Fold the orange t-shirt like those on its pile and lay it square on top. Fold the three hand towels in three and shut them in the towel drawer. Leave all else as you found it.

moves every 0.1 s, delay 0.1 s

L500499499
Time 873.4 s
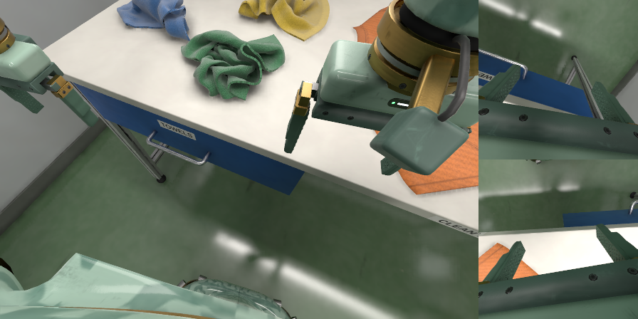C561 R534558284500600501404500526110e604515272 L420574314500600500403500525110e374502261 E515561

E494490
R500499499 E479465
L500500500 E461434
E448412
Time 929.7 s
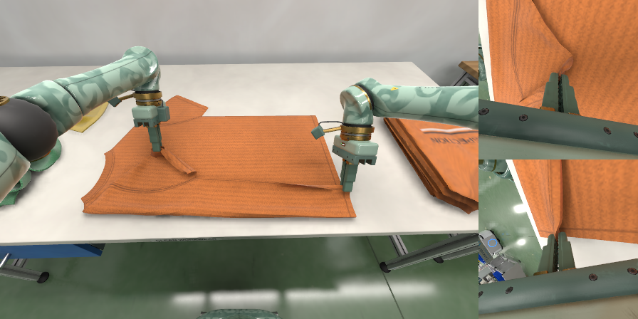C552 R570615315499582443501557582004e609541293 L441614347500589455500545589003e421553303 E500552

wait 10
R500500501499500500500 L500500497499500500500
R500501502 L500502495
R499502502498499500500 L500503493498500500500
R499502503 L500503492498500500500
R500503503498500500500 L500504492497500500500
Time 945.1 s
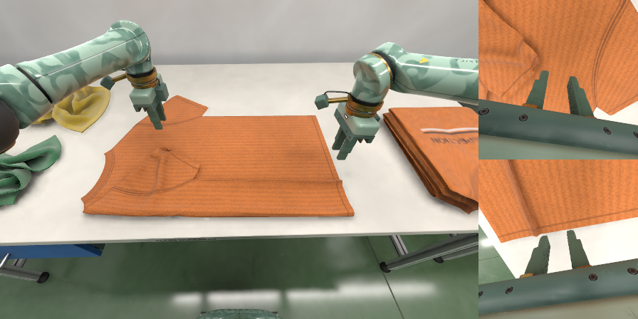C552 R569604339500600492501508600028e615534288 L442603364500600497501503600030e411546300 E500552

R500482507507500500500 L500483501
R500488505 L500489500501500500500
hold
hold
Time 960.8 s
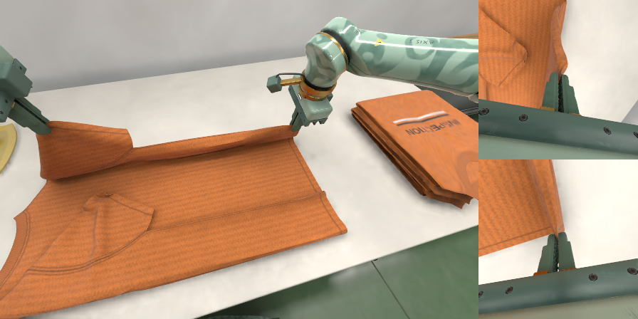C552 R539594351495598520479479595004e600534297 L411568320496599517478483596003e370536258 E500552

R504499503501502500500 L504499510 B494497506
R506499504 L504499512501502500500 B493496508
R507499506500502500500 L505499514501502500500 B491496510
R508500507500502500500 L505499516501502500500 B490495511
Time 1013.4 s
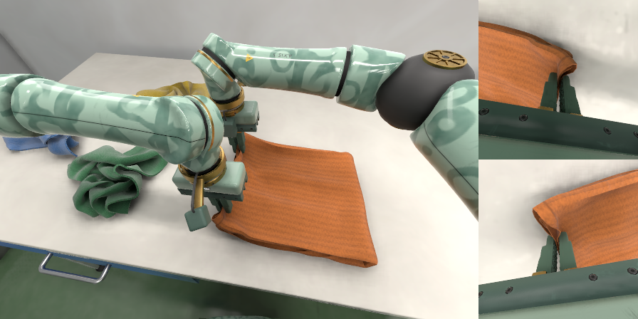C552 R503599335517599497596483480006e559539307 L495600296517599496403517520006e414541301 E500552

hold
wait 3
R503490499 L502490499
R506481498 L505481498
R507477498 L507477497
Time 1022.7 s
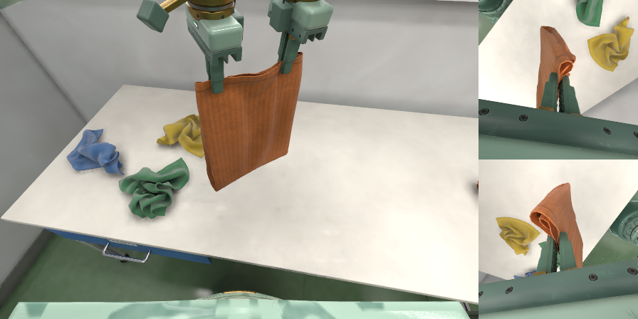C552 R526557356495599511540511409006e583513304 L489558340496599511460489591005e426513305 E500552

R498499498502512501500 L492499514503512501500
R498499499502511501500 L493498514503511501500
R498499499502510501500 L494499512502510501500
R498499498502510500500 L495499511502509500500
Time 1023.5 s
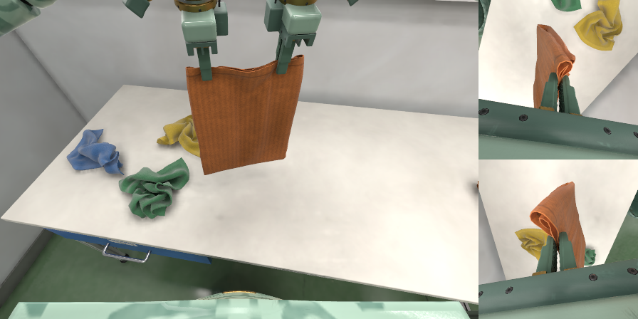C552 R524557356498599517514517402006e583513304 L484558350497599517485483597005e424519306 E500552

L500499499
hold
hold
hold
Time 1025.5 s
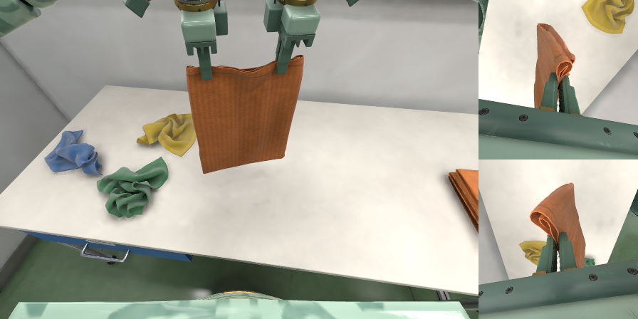C552 R524557356498599517514517403006e583513304 L485558350498598517486483597005e424519306 E500552

B492462491
B492459490
B491457489
B491455488
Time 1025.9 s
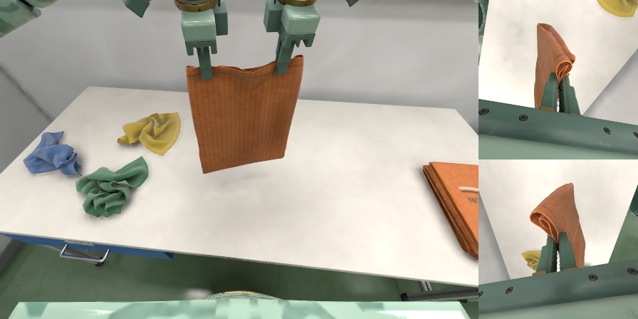C552 R524557356498599517514517403006e583513304 L485558350498598517486483597005e424519306 E500552

B490453488
B490451488
B490449488
B489447487
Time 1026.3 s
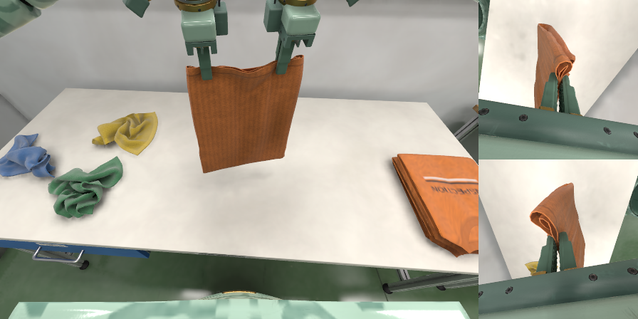C552 R524557356498599517514517403006e584513304 L485558350498598517486483597005e424519306 E500552

B488446486
B489445486
B489444486
B488443486
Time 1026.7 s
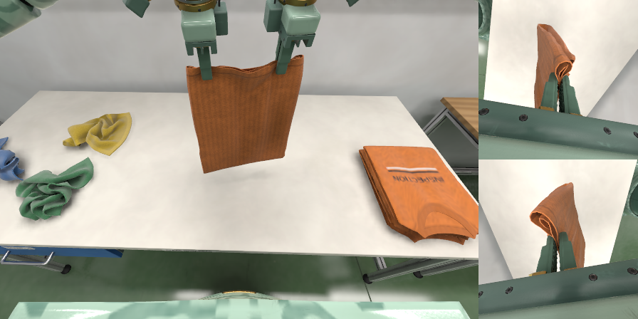C552 R524557356498599517514517403006e583513305 L485558350498598517486483597005e424519306 E500552

B488442486
B488442486
B488443486
B488443485
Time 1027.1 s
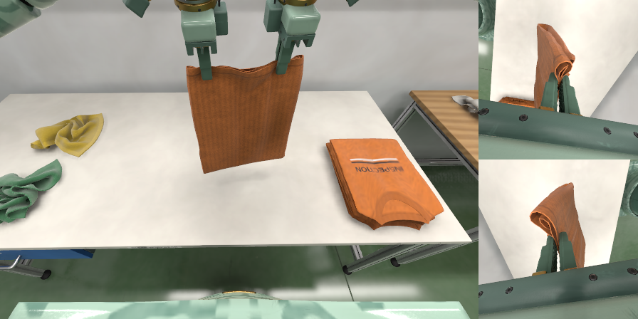C552 R524557356497599517514517403006e583513304 L484558350498598517486483597005e424519306 E500552

B488444486
B488443486
B489444486
B489445486
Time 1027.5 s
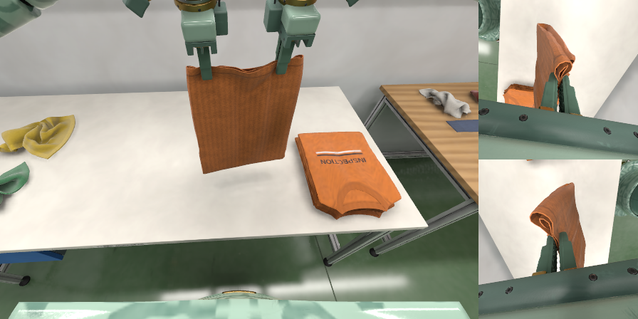C552 R524557356498599517514517403006e583513305 L485558350498598517486483597005e424519306 E500552

B489447487
B489449487
B490450488
B490452488
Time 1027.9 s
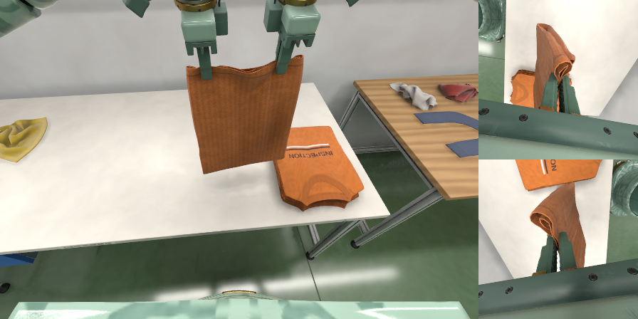C552 R524557356497599517514517403006e583513305 L485558350498598517486483597005e424519306 E500552

B490454488
B491456489
B492459490
B492462491
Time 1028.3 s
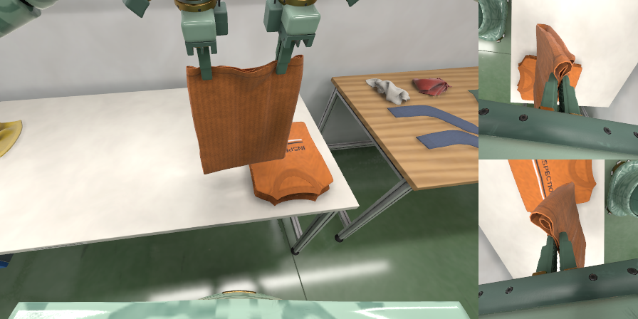C552 R524557356497598517514517403006e583513305 L484558350498598517486483597005e424519306 E500552

B493464491
B494468492
B494471493
B494473493
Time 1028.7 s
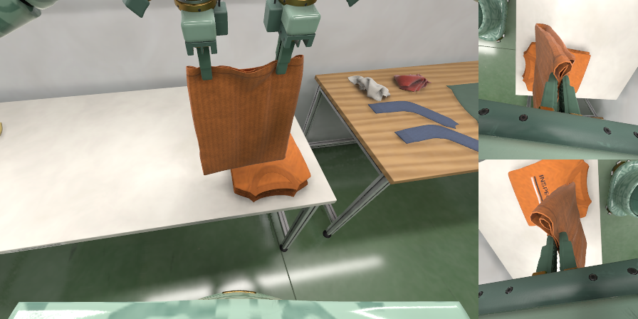C552 R524557356497599517514517403006e583513304 L484558350498598517486483597005e424519306 E500552

B495477494
B496480495
B497483496
B498486497
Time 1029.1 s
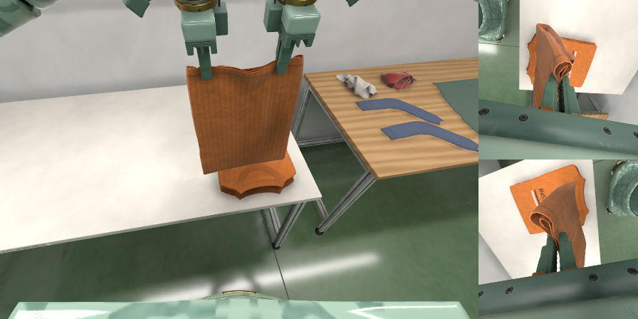C552 R524557356497598517514517403006e583513305 L484558350498598517486483597005e424519306 E500552

B498490498
B499494498
hold
hold
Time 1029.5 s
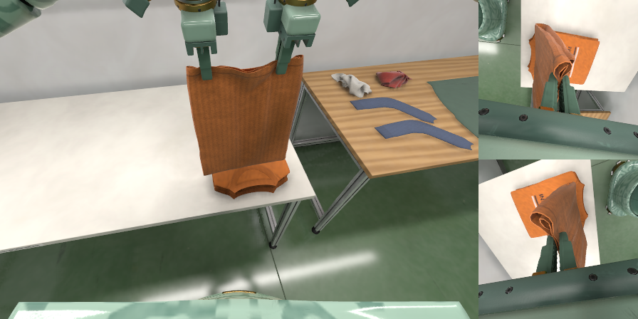C552 R524557356497598517514517403006e583513305 L484558350498598517486483597005e424519306 E500552

hold
hold
hold
hold
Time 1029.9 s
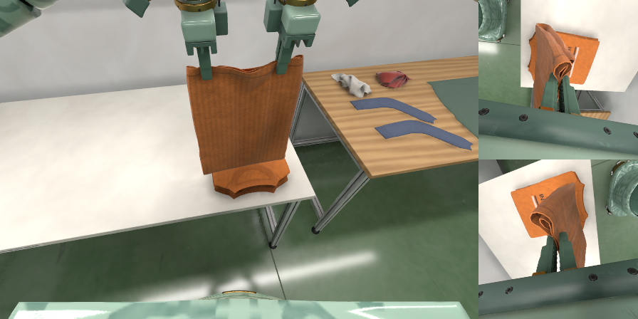C552 R524557356497599517514517403006e583513305 L484558350498598517486483597005e424519306 E500552

hold
hold
hold
hold
hold
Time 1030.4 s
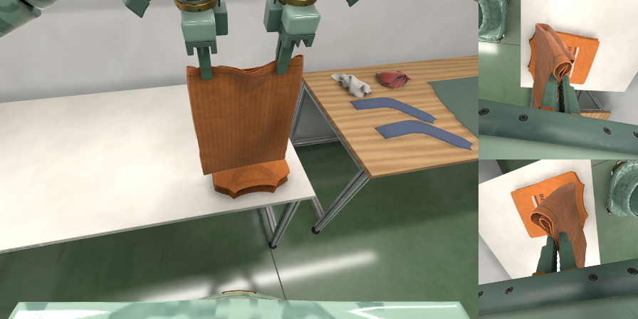C552 R524557356498599517514517403006e583513304 L485558350498598517486483597005e424519306 E500552

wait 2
B501500500
B504500500
B507500501
B510501501
B513501501
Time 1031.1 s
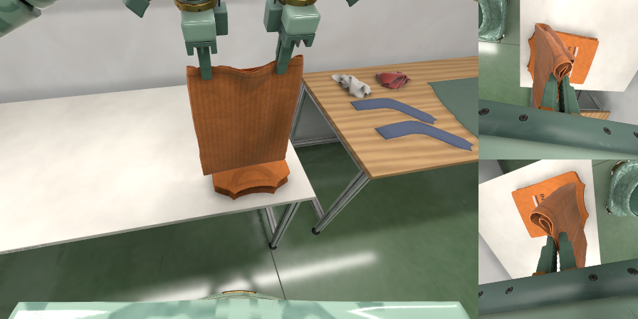C552 R524557356497598517514517403006e583513305 L485558350498598517486482597005e424519307 E500552

B516501502
B518501502
B520501502
B522501502
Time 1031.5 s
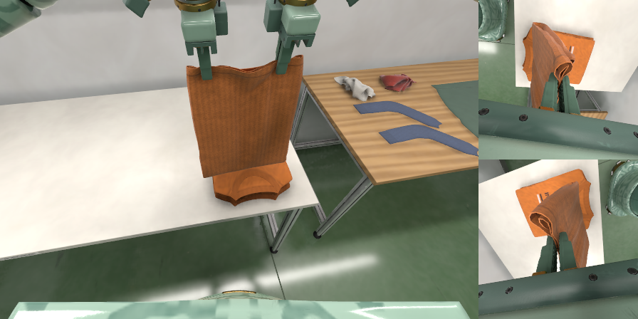C552 R524557356498599517514517403006e583513306 L485558350498598517486483597005e424519307 E500552

B524502502
B525502502
B526502502
B526501503
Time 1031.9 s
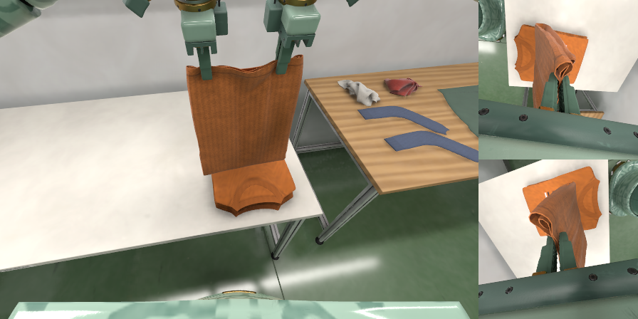C552 R524557356498599517514517403006e583513306 L485558350498598517486483597005e424519308 E500552

B525501503
B524502502
B523502502
B522501502
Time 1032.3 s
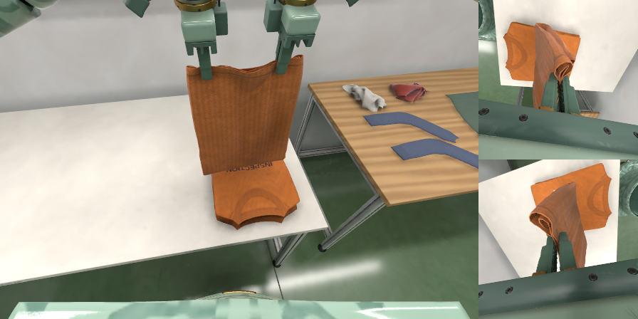C552 R524557356497599517514517403006e583513306 L484558350498598517486483597005e424519307 E500552

B520501502
B518501502
B515501501
B513501501
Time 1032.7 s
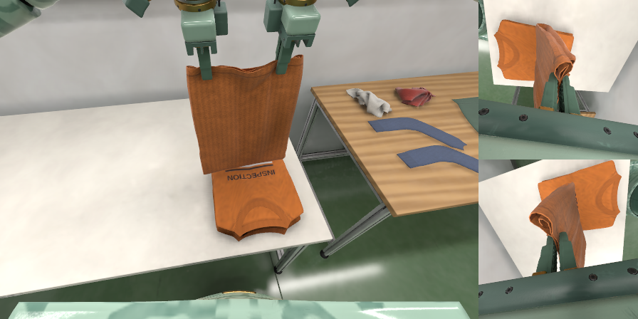C552 R524557356497599517514517402006e583513305 L484558350498598517486483597005e424519307 E500552

B510501501
B506500501
B503500500
hold
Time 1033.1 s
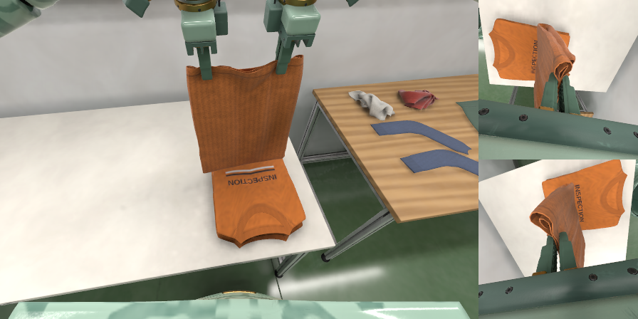C552 R524557356498599517514517402006e583513304 L485558350498599517486483597005e424519306 E500552

hold
hold
hold
hold
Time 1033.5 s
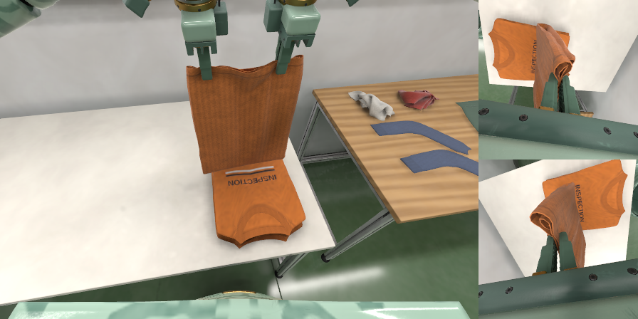C552 R524557356498599517514517403006e583513304 L485558350498598517486483597005e424519306 E500552

hold
hold
hold
hold
